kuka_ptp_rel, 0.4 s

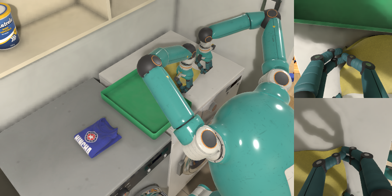R joints 144 79 -106 117 106 -82 -124, 467 -231 28, 1 -11 -99, -99 -10 0, 0, tips 0 -1 141, 12 4 145, -12 3 144. L joints 149 35 -104 97 -62 68 91, 446 -58 18, 3 0 -100, 99 13 3, 0, tips 0 5 142, 12 -9 146, -12 -1 142. Torso joints 336. Base. Camera -213 726 1003, 53 -44 -72, -65 -76 -1

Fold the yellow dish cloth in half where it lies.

R: PTP_REL {A1 0.19, A2 -0.19, A3 0.59, A4 -1.18, A5 1.35, A6 -0.69, A7 -0.96}
R: GRIP(12.9)
R: SET_thumb({thumb_x 0.0, thumb_y -9.0, thumb_z 2.1})
R: SET_index({index_x 0.0, index_y 7.8, index_z 1.6})
R: SET_middle({middle_x 0.0, middle_y 7.5, middle_z 1.6})
L: PTP_REL {A1 0.27, A2 0.49, A3 0.72, A4 -0.47, A5 1.30, A6 1.37, A7 -0.83}
L: GRIP(0.1)
L: SET_thumb({thumb_x 0.0, thumb_y -1.1, thumb_z -0.4})
L: SET_index({index_x 0.0, index_y 1.5, index_z -0.3})
